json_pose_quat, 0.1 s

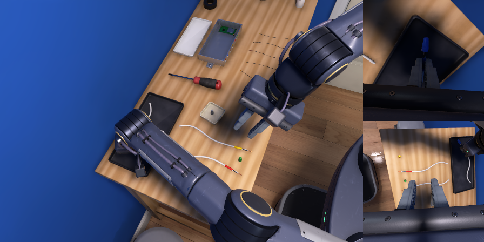R 439 24 257, 36 24 -90, 93 -5 36, 26. L 730 102 43, 26 -7 -96, 84 51 19, 5. Camera 391 322 811, 29 -41 -86, -90 -42 -11
{"right": {"position": [0.439, 0.024, 0.257], "rotation": [0.043, 0.689, 0.689, 0.220], "gripper": 0.026}, "left": {"position": [0.730, 0.102, 0.043], "rotation": [0.128, 0.494, 0.859, 0.036], "gripper": 0.005}}

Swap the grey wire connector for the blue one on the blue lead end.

{"left": {"position": [0.729, 0.101, 0.032], "gripper": 0.000}}
